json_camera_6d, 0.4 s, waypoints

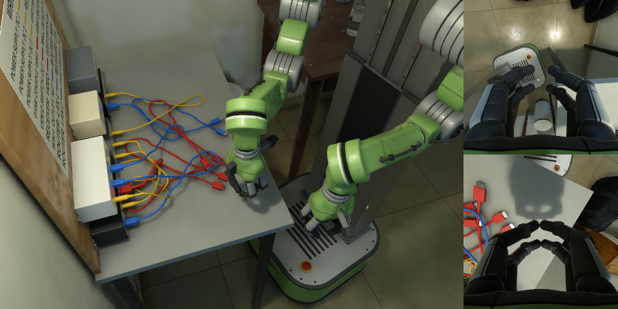R 36 82 910, 3 61 79, 64 59 -49, 0, tips 18 -9 144, 18 6 142, -18 7 143, -18 -7 143. L 215 172 878, -1 62 78, -98 15 -14, 20, tips 18 18 147, 18 -18 147, -18 -18 147, -18 18 147. Base. Camera 841, 0 -63 -78
{"right": {"position": [0.036, 0.082, 0.910], "rotation": [0.767, -0.520, 0.376, 0.641, 0.594, -0.486], "gripper": 0.000, "thumb": [0.018, -0.009, 0.144], "index": [0.018, 0.006, 0.142], "middle": [-0.018, 0.007, 0.143], "ring": [-0.018, -0.007, 0.143]}, "left": {"position": [0.215, 0.172, 0.878], "rotation": [0.204, 0.766, -0.609, -0.979, 0.153, -0.135], "gripper": 0.020, "thumb": [0.018, 0.018, 0.147], "index": [0.018, -0.018, 0.147], "middle": [-0.018, -0.018, 0.147], "ring": [-0.018, 0.018, 0.147]}, "base": [0.000, 0.000, 0.000]}

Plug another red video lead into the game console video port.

{"right": {"position": [-0.002, 0.002, 0.967], "rotation": [0.095, -0.861, 0.500, 0.995, 0.079, -0.053], "gripper": 0.014, "thumb": [0.018, -0.016, 0.146], "index": [0.018, 0.015, 0.146], "middle": [-0.018, 0.016, 0.146], "ring": [-0.018, -0.016, 0.146]}, "left": {"position": [0.215, 0.172, 0.878], "rotation": [0.204, 0.765, -0.610, -0.979, 0.154, -0.134], "gripper": 0.020, "thumb": [0.018, 0.017, 0.147], "index": [0.018, -0.018, 0.147], "middle": [-0.018, -0.017, 0.147], "ring": [-0.018, 0.018, 0.147]}, "base": [0.000, 0.000, 0.000]}
